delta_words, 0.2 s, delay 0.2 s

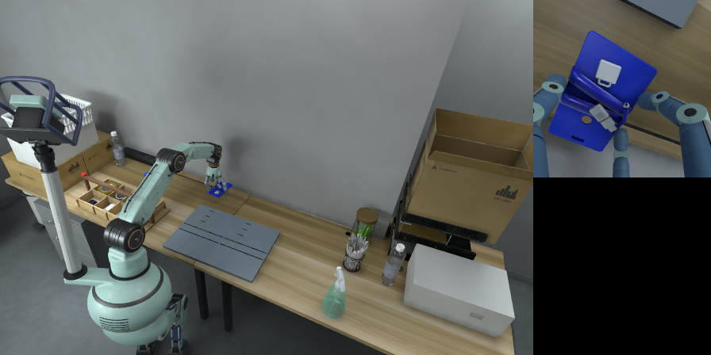R -250 1246 1572, 1 100 1, -85 0 52, 75, tips 0 -76 148, 26 13 147, -27 14 146. Base. Camera 1329, 2 60 80, 100 -4 0

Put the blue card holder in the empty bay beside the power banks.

R left 59 up 71 near 38 ccw 15 tipright 3 close 15t500511502i493493497m507493497 B500500500
